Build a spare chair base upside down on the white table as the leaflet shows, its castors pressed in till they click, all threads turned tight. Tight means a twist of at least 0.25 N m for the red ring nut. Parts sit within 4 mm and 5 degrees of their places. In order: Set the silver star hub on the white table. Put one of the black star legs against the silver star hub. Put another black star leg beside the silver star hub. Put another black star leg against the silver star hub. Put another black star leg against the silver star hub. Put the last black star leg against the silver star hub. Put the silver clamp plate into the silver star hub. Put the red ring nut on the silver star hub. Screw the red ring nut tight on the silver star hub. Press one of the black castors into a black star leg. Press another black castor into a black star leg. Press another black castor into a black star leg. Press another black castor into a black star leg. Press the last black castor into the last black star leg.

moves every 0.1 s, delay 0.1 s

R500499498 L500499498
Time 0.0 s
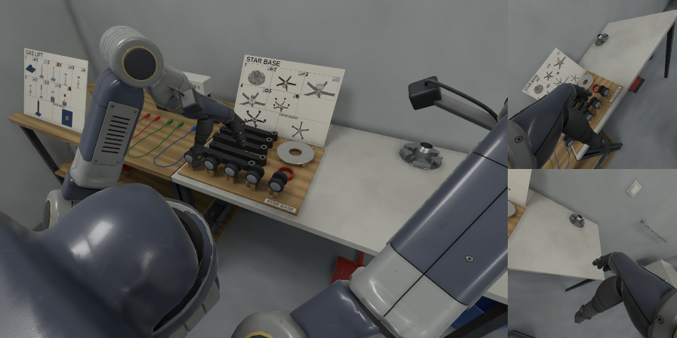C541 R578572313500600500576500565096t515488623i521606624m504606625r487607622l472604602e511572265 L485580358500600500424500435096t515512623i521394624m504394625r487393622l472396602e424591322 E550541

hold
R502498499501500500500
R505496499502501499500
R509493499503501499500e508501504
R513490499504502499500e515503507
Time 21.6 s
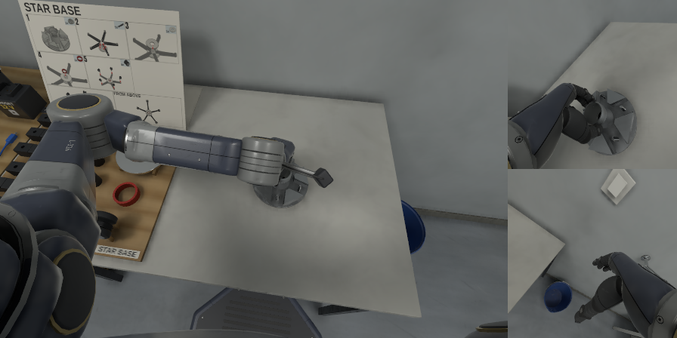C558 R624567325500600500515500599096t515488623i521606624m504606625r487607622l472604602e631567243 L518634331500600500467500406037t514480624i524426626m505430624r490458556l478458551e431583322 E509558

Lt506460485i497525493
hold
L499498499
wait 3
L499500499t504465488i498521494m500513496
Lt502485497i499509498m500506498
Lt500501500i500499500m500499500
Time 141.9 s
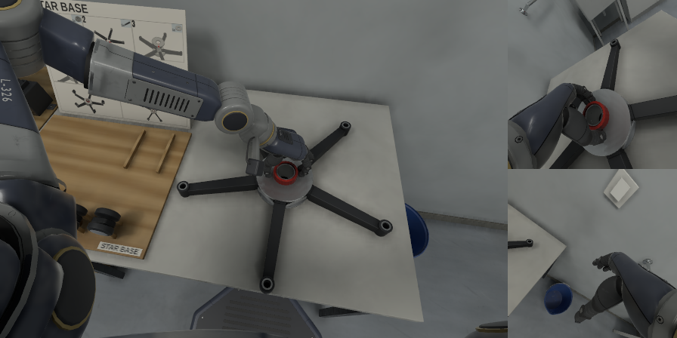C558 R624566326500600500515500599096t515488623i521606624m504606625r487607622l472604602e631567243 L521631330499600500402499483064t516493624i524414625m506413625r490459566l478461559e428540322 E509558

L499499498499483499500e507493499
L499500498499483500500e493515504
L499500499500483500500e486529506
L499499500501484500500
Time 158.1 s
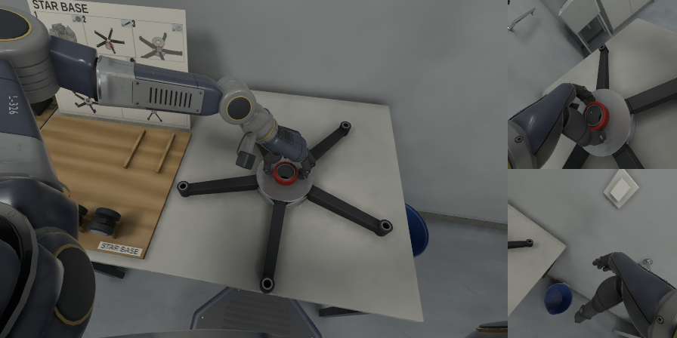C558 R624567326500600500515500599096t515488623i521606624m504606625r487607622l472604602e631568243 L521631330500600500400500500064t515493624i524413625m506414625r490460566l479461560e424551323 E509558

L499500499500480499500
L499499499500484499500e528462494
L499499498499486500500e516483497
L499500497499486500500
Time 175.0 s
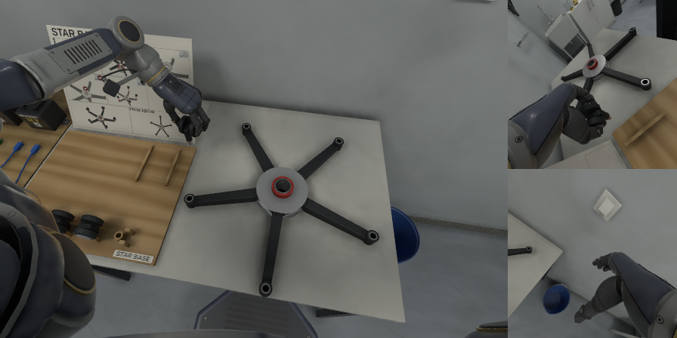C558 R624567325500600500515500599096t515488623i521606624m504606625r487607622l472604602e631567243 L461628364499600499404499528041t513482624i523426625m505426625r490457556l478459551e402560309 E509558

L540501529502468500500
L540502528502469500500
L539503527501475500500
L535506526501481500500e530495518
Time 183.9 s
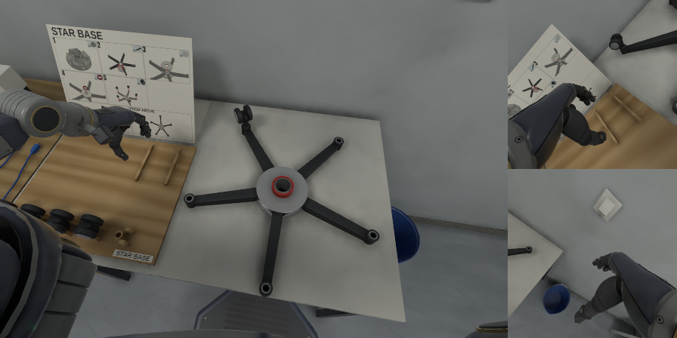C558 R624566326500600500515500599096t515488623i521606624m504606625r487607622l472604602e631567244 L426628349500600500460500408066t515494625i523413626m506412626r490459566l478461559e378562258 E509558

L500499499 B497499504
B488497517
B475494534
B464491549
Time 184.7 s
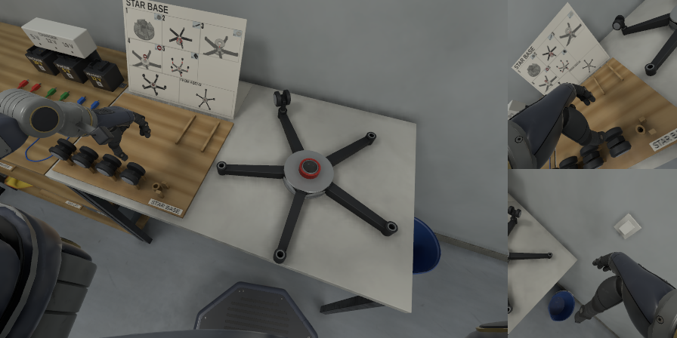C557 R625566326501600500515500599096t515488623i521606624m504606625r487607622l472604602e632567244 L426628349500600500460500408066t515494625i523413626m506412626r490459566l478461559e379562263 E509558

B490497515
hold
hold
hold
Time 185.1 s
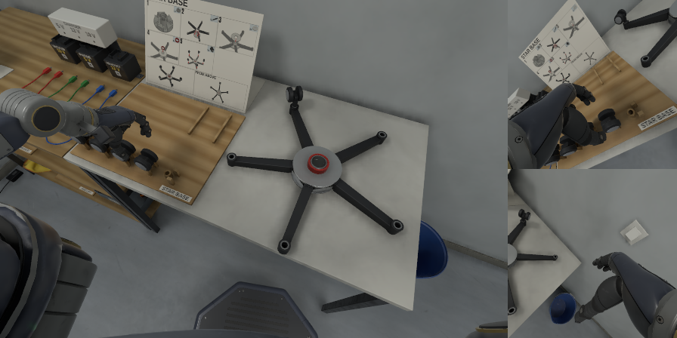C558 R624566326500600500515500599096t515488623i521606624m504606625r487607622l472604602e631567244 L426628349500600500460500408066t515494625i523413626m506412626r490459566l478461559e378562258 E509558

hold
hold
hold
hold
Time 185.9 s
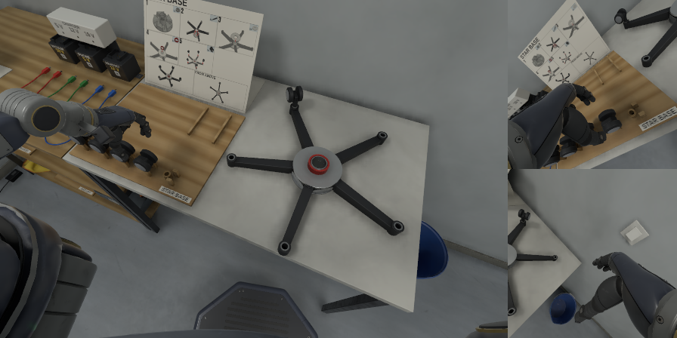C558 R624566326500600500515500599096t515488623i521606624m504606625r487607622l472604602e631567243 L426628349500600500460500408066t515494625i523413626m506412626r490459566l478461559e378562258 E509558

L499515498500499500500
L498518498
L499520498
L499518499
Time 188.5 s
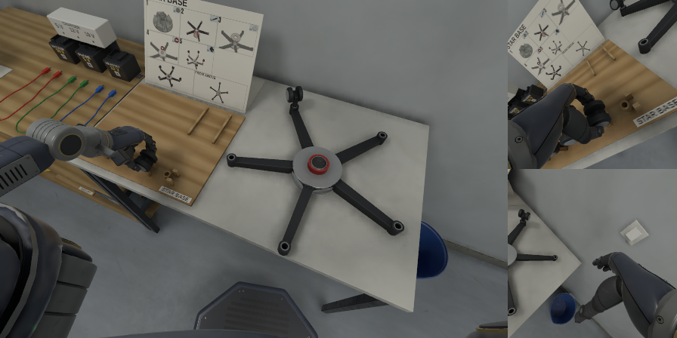C558 R624566326500600500515500599096t515488623i521606624m504606625r487607622l472604602e631567244 L426645348500600500461500408041t516482625i524426625m506426625r490460561l479460555e379572258 E509558

L500485499r500499497l500499498
L503477501501501500500
L509472503500504500500
L516475506500512500500r499499499l500499498
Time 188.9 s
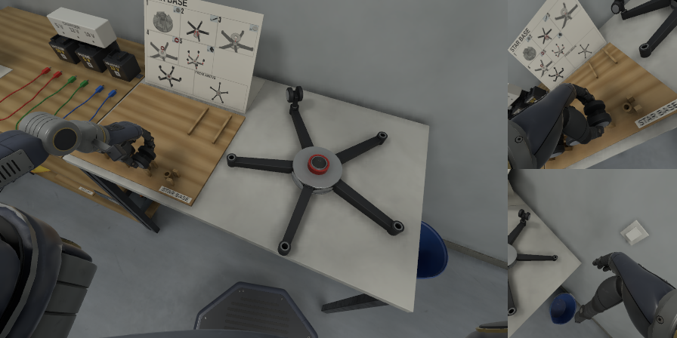C558 R624566326500600500515500599096t515488623i521606624m504606625r487607622l472604602e632567244 L426639348500600500461500408041t516482624i524426625m507426625r490459558l479460553e379569258 E509558

L521484510500522500500
L522492512500528500500
L520495511500530500500r500499499
L517496509500531499500e509512530
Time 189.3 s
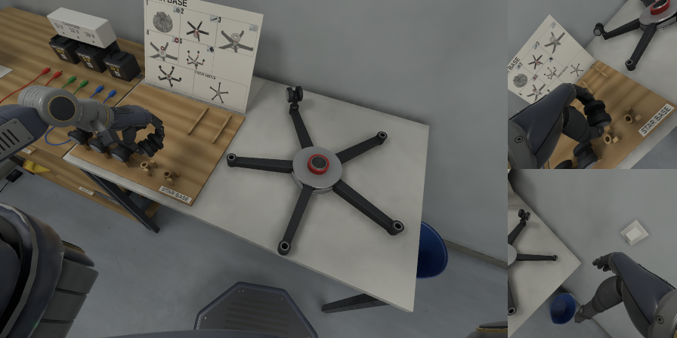C558 R624566326500600500515500599096t515488623i521606624m504606625r487607622l472604602e631567244 L435631353500600500435500424041t516482624i524426625m507426625r490458557l478459551e380568267 E509558

L516497508500531499500e511510532
L516498508501530500500e513508533
L516498507501530500500e515506534
L516498507500531500500e518503537
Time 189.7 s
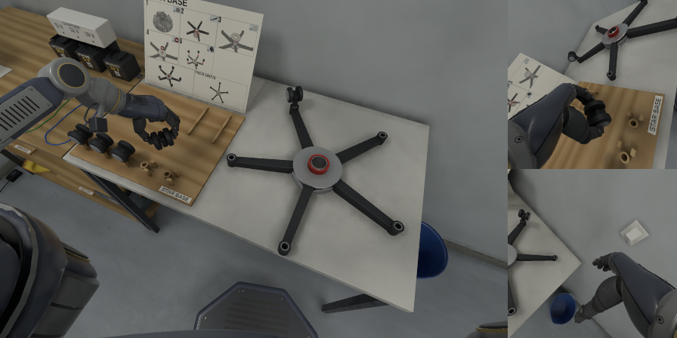C558 R624566326500600500515500599096t515488623i521606624m504606625r487607622l472604602e632567243 L442630357500600500408500461041t516482624i524426625m507426625r490457556l478459551e384573280 E509558

L516499506500531500500e520501536
L516499505500530500500e523500536
L517499503500530500500e525498535
L517499501500530501500e527497534
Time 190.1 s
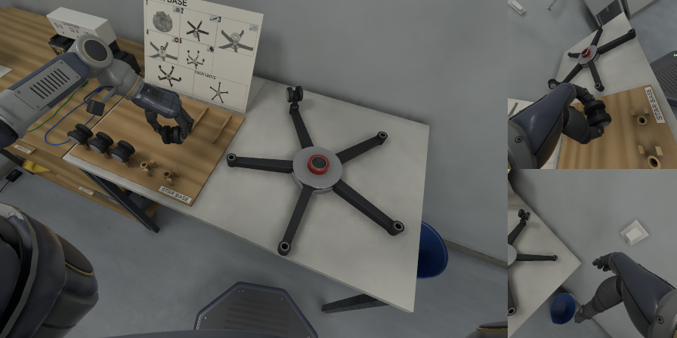C558 R624566326500600500515500599096t515488623i521606624m504606625r487607622l472604602e631567243 L449630360501600500400501508041t516482624i524426625m507426625r490457556l478459551e392574296 E509558

L517499501501530501500e528496531
L517500500501530500500e530496530
L518500498500530500500e531495527
L518500497500531500500e532496524
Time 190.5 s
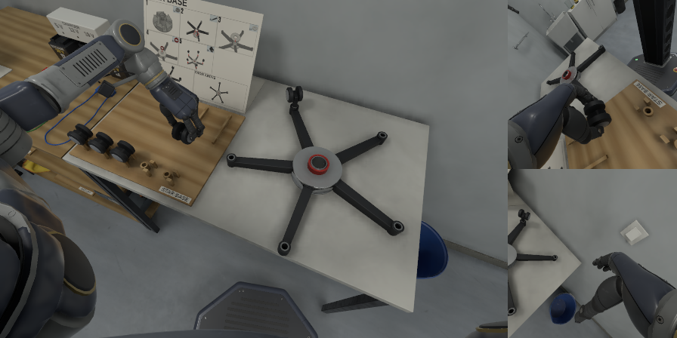C558 R624566325500600500515500599096t515488623i521606624m504606625r487607622l472604602e631567243 L457630361500600500414500552041t516482624i524426625m507426625r490457556l478459551e404572309 E509558

L517500496500531500500e533495523
L517500495500530500500e533493521
L518500494500530500500
L518501494500530501500
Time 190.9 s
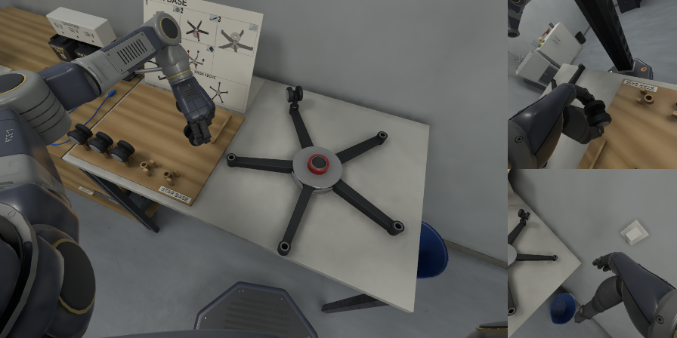C558 R624566325500600500515500599096t515488623i521606624m504606625r487607622l472604602e631567243 L465630360501600500448500585041t516482624i524426625m507426625r490457556l478459551e418570319 E509558

L518502494500530500500
L520503494500529500500
L523506493500527500500e534498510
L521509495500520500500e530500507
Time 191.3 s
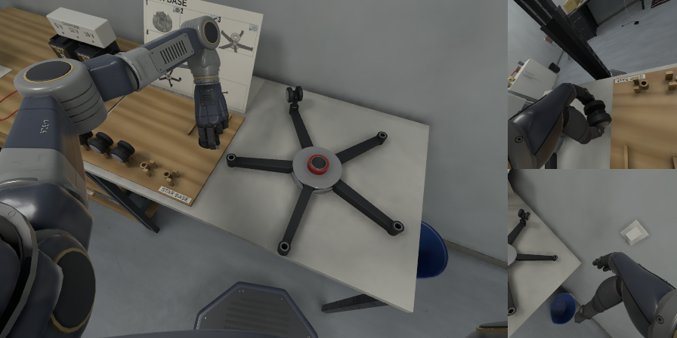C558 R624566325500600500515500599096t515488623i521606624m504606625r487607622l472604602e631567243 L474631357500600500491501600041t516482624i524426625m507426625r490457556l478459551e431569325 E509558

L515511497501511500500e522503505
L508509498501504500500
L502504499
L499500499500500500500
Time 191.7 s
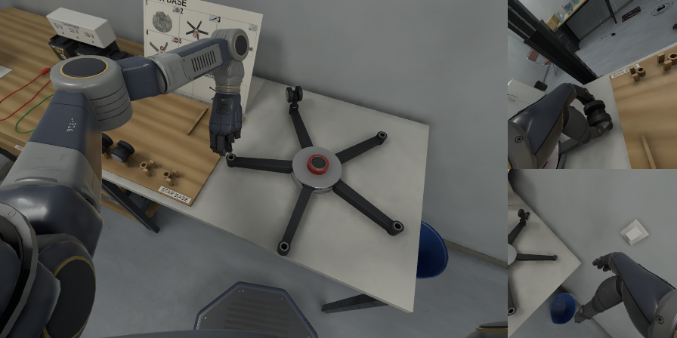C558 R624567325500600500515500599096t515488623i521606624m504606625r487607622l472604602e631567243 L481636356500600500512500599041t516482624i524426625m507426625r490457556l478459551e440570327 E509558

hold
hold
hold
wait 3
L498503498
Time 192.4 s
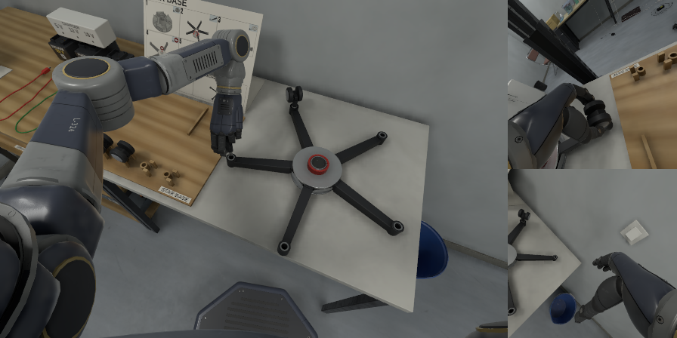C558 R624566325500600500515500599096t515488623i521606624m504606625r487607622l472604602e631567243 L481636356500600500512500599041t516482624i524426625m507426625r490457556l478459551e440570327 E509558

L498507498
L499510498
L499511499
L499511499
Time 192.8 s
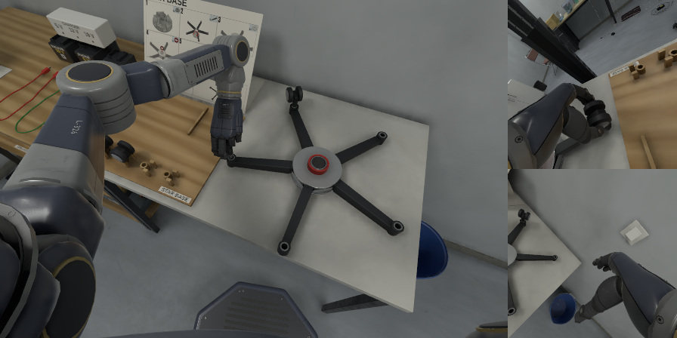C558 R624566325500600500515500599096t515488623i521606624m504606625r487607622l472604602e631567243 L481640356500600500512500599041t516482624i524426625m507426625r490457556l478459551e441571327 E509558

L499511499
L499510499
L499508499
L499507499
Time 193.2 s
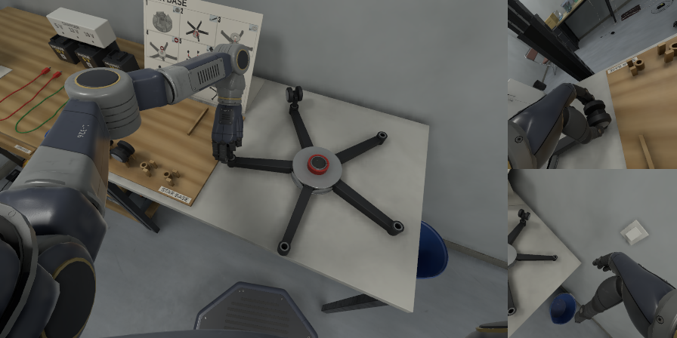C558 R624566325500600500515500599096t515488623i521606624m504606625r487607622l472604602e631567243 L481644356500600500512500599041t515482624i524426625m507426625r490457556l478459551e442574327 E509558

L498509499
L498511499
L499512499t505458484m499521493
Lt504458485m499522493
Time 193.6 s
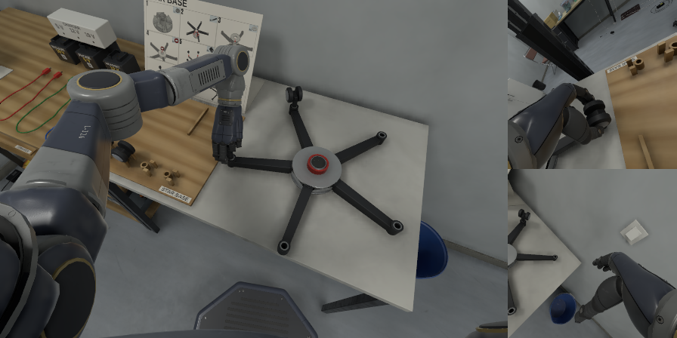C558 R624567326500600500515500599096t515488623i521606624m504606625r487607622l472604602e631567244 L481645357500600500512500599041t515482624i524426625m507426625r490457556l478459551e442575327 E509558

hold
hold
L499505500
L499499500
L498498499
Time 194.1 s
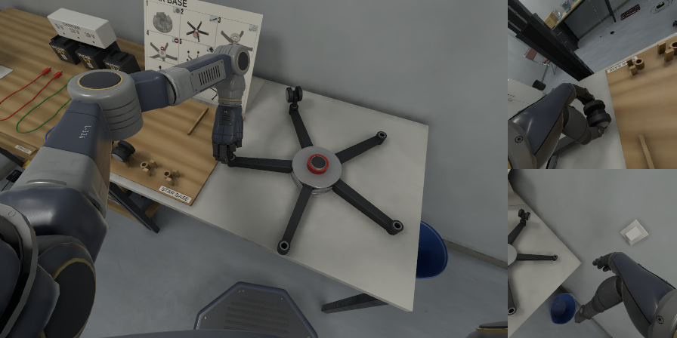C558 R624567326500600500515500599096t515488623i521606624m504606625r487607622l472604602e631567244 L481645357500600500512500599041t516482624i524426625m507426625r490457556l478459551e442575327 E509558

L498497499
L498497499
hold
hold
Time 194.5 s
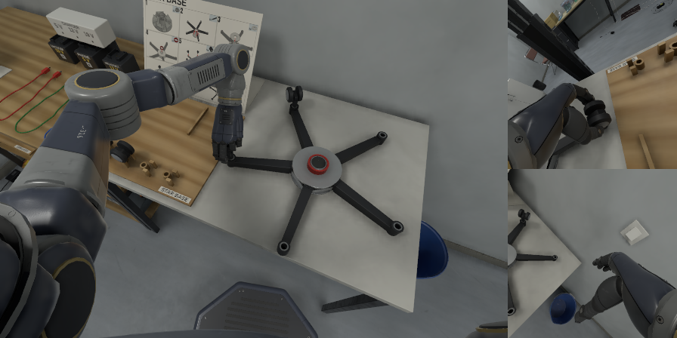C558 R624566325500600500515500599096t515488623i521606624m504606625r487607622l472604602e631567243 L481644356500600500512500599041t515482624i524426625m507426626r490457556l478459551e442575326 E509558

hold
L499499499
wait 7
Lt504459486i498521494m498521491
Lt501480496i499510498m499511497
Lt500501500i499500500m501500500
Lt500502500i500498500m501498500
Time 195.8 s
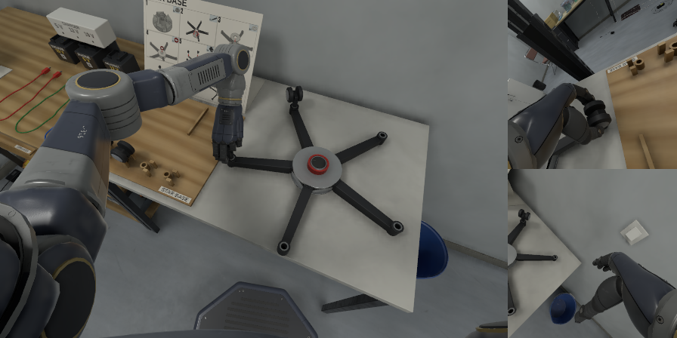C558 R624566325500600500515500599096t515488623i521606624m504606625r487607622l472604602e631567243 L481644356500600500512500599042t515483624i524426625m507426626r490457556l478459551e442575327 E509558

L499500499t500502500i500497500m500497500
Lt500503500i500496500m500497500
Lt500508500i500492500m500492500r500501502l500501501
Lt500510500i500489500m500489500r500501504l500501503
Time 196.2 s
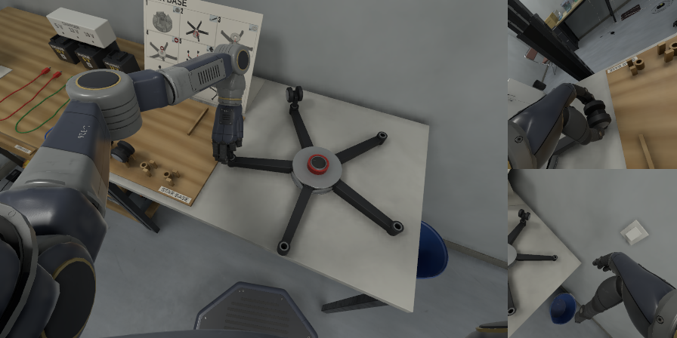C558 R624566325500600500515500599096t515488623i521606624m504606625r487607622l472604602e631567243 L481644356500600500512500599049t515486624i524422625m507422626r490458556l478459551e442575327 E509558

Lt500507500i500492500r500503505l501502506
Lt500503500m499496499r500501506
L499499499
L499493499t500499500r500499503l500500502
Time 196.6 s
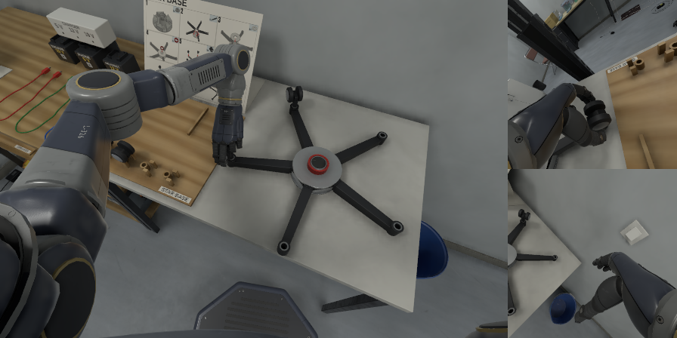C558 R624566325500600500515500599096t515488623i521606624m504606625r487607622l472604602e631567243 L481644356500600500512500599067t515495624i524413626m507413625r490460562l479461556e442575327 E509558

L498482499r500500502l500500502
L494473499r500500502
L489469499500498500500l500500502
L480473499500490500500r500500501e477488497
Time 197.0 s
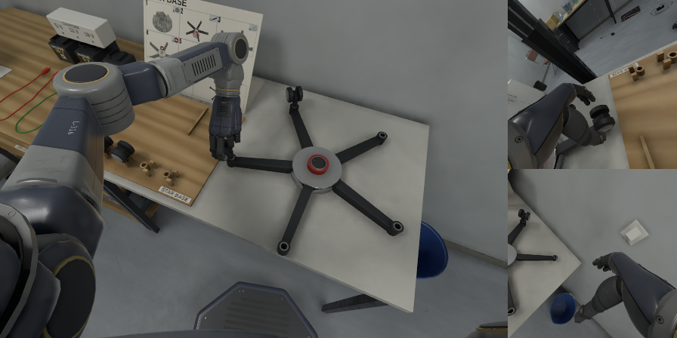C558 R624566325500600500515500599096t515488623i521606624m504606625r487607622l472604602e631567243 L480636356500600500511500599066t515494624i524413626m506413625r490460565l479461559e439572327 E509558

L468482499500480500500e464494491
L465490499500473499500e460499488
L470494499500470499500e463502486
L475496499500469500500e465505482
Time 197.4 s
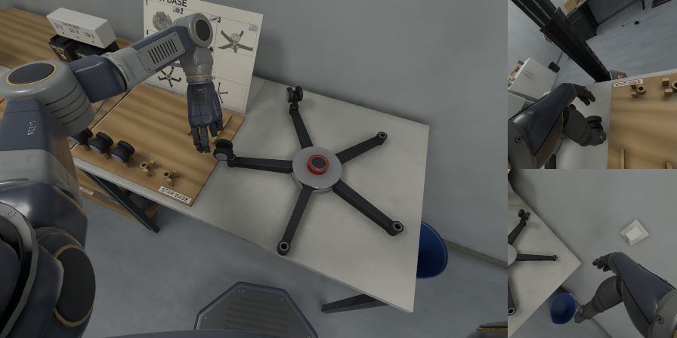C558 R624566325500600500515500599096t515488623i521606624m504606625r487607622l472604602e631567243 L468629356500600500479500598066t515494624i524413625m506413625r490460566l478461560e425569323 E509558

L477497499500468500500e467507481
L477498499500468500500e468504480
L476499499500469500500
L476499499500469500500
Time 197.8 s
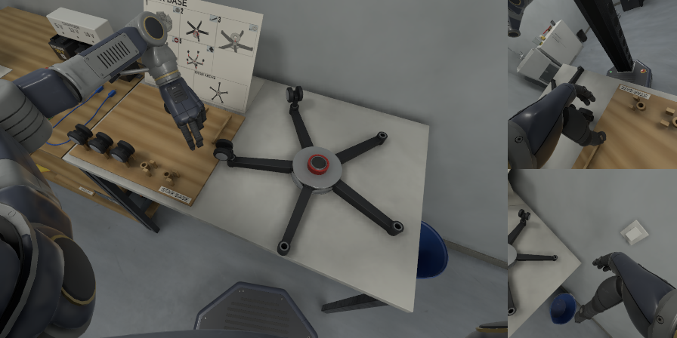C558 R624566325500600500515500599096t515488623i521606624m504606625r487607622l472604602e631567243 L457628356499600500435499576066t515494624i524413626m506413625r490460566l478461560e409571314 E509558

L476499499500469499500
L476499499500469499500e473504471
L477499499500469500500e475502470
L477499499500469500500e478504469
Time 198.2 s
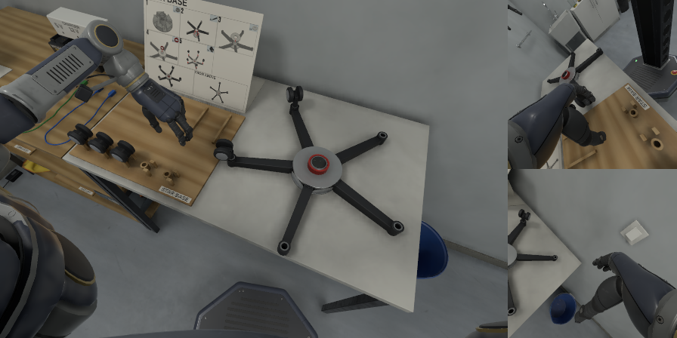C558 R624566325500600500515500599096t515488623i521606624m504606625r487607622l472604602e631567243 L447627356500600500407500537066t515494624i524413625m506413625r490460566l478461560e396573301 E509558

L477500499500469500500e480505467
L476500499500469500500e482503467
L476500498500469500500e484502467
L477500499501469500500e486501467
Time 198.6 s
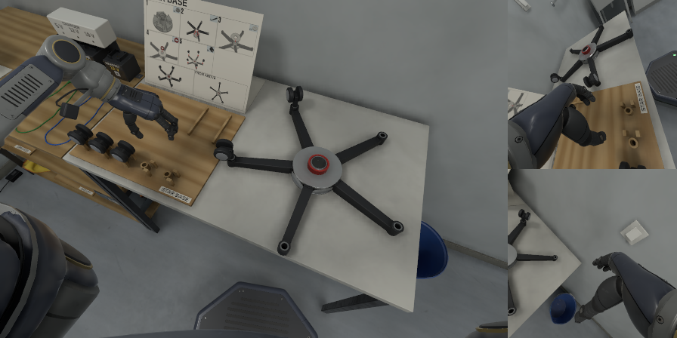C558 R624566326500600500515500599096t515488623i521606624m504606625r487607622l472604602e631567243 L437628356500600499401500490066t515494624i524413625m506413625r490460566l478461560e387575286 E509558

L477500499501469500500e488500468
L477500499500469500500e490498469
L477501499500469500500e492497471
L477502499500469500500e493494473
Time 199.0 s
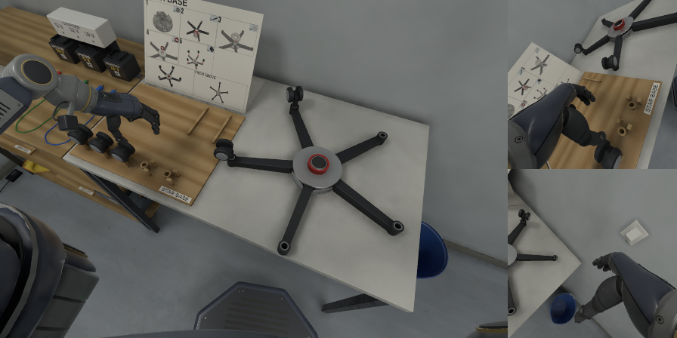C558 R624566326500600500515500599096t515488623i521606624m504606625r487607622l472604602e632567243 L426628356500600500417500445066t515494624i524413625m506413625r490460566l478461560e382575272 E509558

L476502499500469500500e494492475
L473503499500471500500e496492480
L470506499500475500500e497494483
L474509499500482500500e499499489
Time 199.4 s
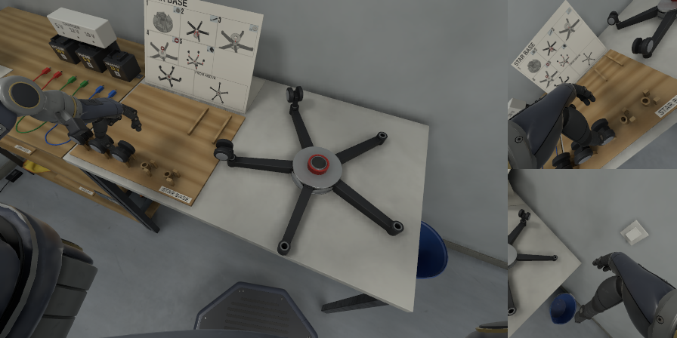C558 R624566326500600500515500599096t515488623i521606624m504606625r487607622l472604602e631567244 L415629356500600500450500414066t515494624i524413625m506413625r490460566l478461560e379572261 E509558

L481511499500491500500e500503494
L489509499
L496505499500499501500
hold
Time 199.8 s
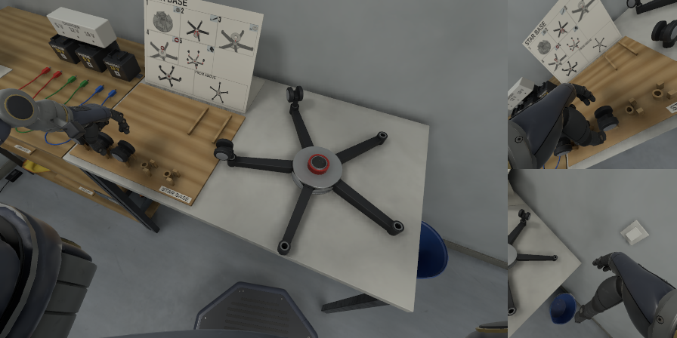C558 R624566326500600500515500599096t515488623i521606624m504606625r487607622l472604602e632567244 L408633356500600500461500408066t515494624i524413625m506413625r490460566l478461560e379572257 E509558

hold
L500499499
hold
L500500499
L500505499
L500510499
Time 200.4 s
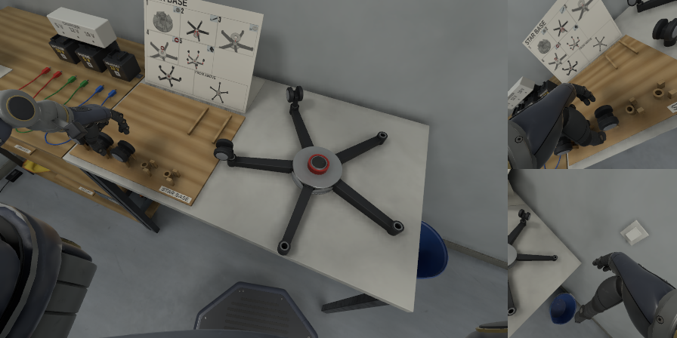C558 R624566326500600500515500599096t515488623i521606624m504606625r487607622l472604602e632567244 L408634356500600500461500408066t515494624i524413625m506413625r490460566l478461560e379572257 E509558

L500514499
L500515499
L500514499
L500512499
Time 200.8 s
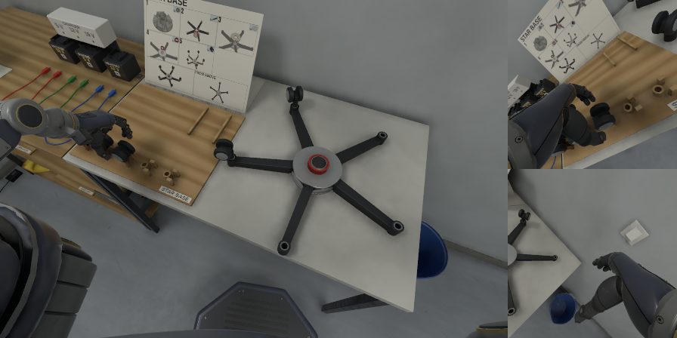C558 R624566326500600500515500599096t515488623i521606624m504606625r487607622l472604602e632567244 L408640356500600500461499408066t515494624i524413625m506413625r490460566l478461560e380576258 E509558

L500510499
L500507499
L500504499
hold
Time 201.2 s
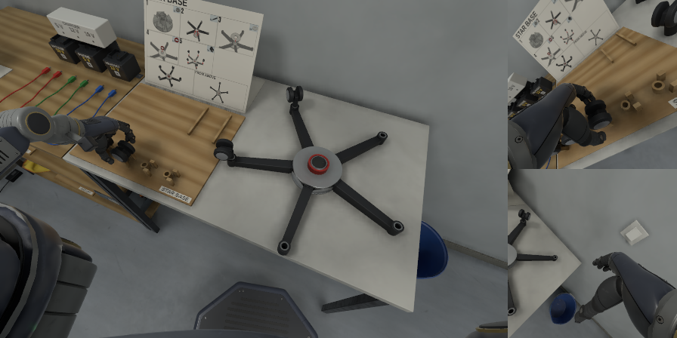C558 R624566326500600500515500599096t515488623i521606624m504606625r487607622l472604602e632567244 L408644356500600500461500408066t515494624i524413625m506413625r490460566l478461560e381578258 E509558

hold
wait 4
L500499500
hold
L500499499
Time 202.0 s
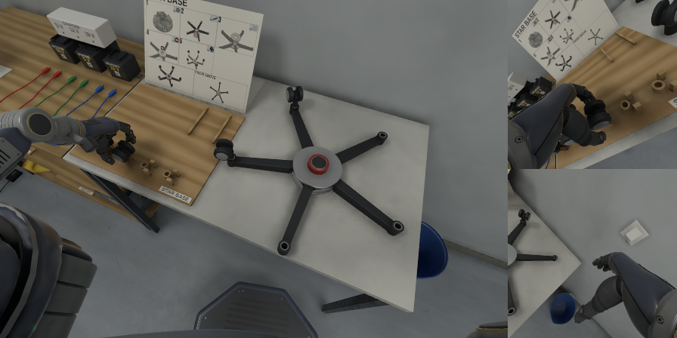C558 R624566326500600500515500599096t515488623i521606624m504606625r487607622l472604602e632567244 L408645356500600500461500408066t515494624i524413625m506413625r490460566l478461560e381579258 E509558

hold
Lt500495500i500505500m500505500
Lt500488500i500512500m500512500
Lt500488500m500512500
Lt500489500i500512500m500512500
Lt500490500i500512500m500512500
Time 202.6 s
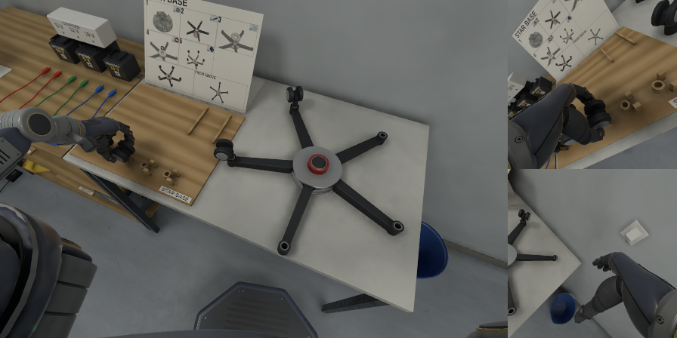C558 R624566326500600500515500599096t515488623i521606624m504606625r487607622l472604602e632567244 L408644356500600500461500408047t515484624i524422626m506423625r490460566l478461560e381579258 E509558

Lt500493499i499504499m500503499l501500499
Lt502475494i498510497m499509496r500500498l501500498
Lt504460487i498516495m499516493r500500497l501500497
Lt505459485i498519495m499518493
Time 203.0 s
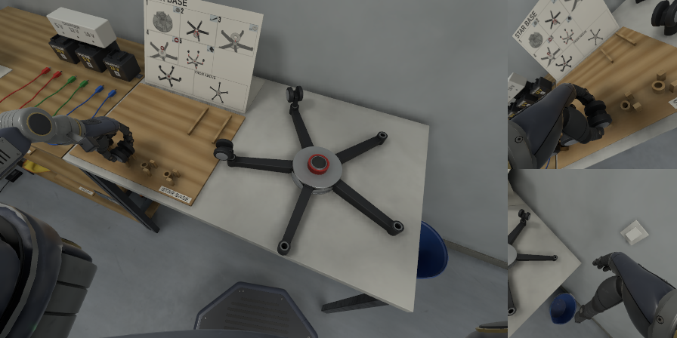C558 R624566326500600500515500599096t515488623i521606624m504606625r487607622l472604602e631567244 L408644356500600500461500408043t515483625i524426625m506425625r490460565l479461559e381579258 E509558

Lt504458485i498523494m499522493r500500497l501500497
Lr500500497
Ll500500498
Lt504458484i498523494m500522492r500500497l500500498
